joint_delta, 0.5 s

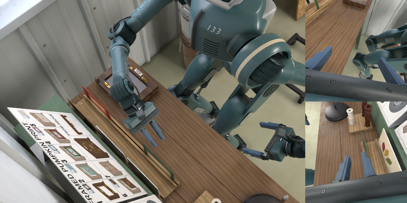R joints 64 1 -64 81 -95 68 -37, 422 196 159, -15 72 -68, 97 24 5, 26. L joints -52 12 69 130 -67 105 -87, 124 343 106, 38 -74 -56, -91 -41 -7, 110. Torso joints 330. Base. Camera 574 649 1307, -16 -45 -88, -87 49 -9

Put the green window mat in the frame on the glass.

R503428497337526494408500
